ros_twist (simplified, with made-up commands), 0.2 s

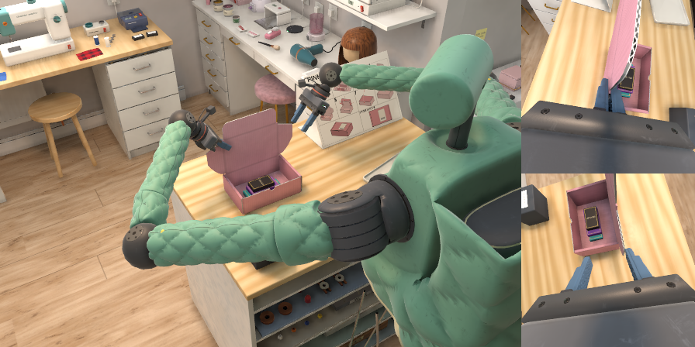R 816 -84 207, 1 62 -79, 100 0 1, 60. L 848 198 195, -1 -70 -71, -100 1 0, 2. Base. Camera -519 751 1251, 70 -35 -63, -48 -88 -4

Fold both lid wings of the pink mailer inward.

right_twist: {linear: {x: 0.156, y: -0.094, z: 0.029}, angular: {x: 0.67, y: -0.02, z: 0.00}}
right_gripper: {position: 0.060}
left_twist: {linear: {x: 0.001, y: -0.002, z: 0.000}, angular: {x: 0.00, y: 0.00, z: 0.00}}
left_gripper: {position: 0.000}
cmd_vel: {linear: {x: 0.000, y: 0.000}, angular: {z: 0.00}}
